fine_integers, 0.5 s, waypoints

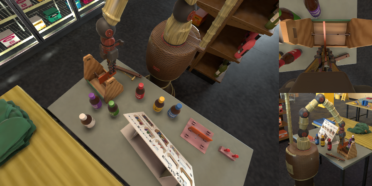R 498 -170 166, 8 1 -100, -10 -100 -1, 5. Base. Camera 795 222 812, -39 -22 -89, -60 79 6
49789,-17045,16579,-31257,1554,-1206,472,0,0,0

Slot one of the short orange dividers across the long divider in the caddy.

52632,-16688,13761,-31245,2251,-1439,2,0,-11,-1
